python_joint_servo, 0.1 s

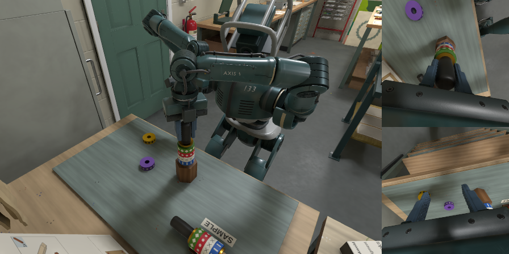R joints 148 33 -106 125 -55 77 -103, 313 -83 1013, 26 3 -97, -11 99 0, 66. L joints 135 12 -117 71 136 -93 109, 474 54 1054, -1 0 -100, -86 51 1, 31. Torso joints 245. Base. Camera 820 386 1456, -59 -53 -62, -67 74 0
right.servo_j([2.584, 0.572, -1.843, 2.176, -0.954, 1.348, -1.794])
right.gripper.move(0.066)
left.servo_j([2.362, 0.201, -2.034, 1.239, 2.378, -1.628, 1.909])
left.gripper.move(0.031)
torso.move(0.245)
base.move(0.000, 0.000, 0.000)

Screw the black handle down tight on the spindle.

right.servo_j([2.585, 0.572, -1.842, 2.175, -0.953, 1.350, -1.795])
left.servo_j([2.317, 0.227, -1.949, 1.245, 2.309, -1.659, 1.477])
left.gripper.move(0.022)
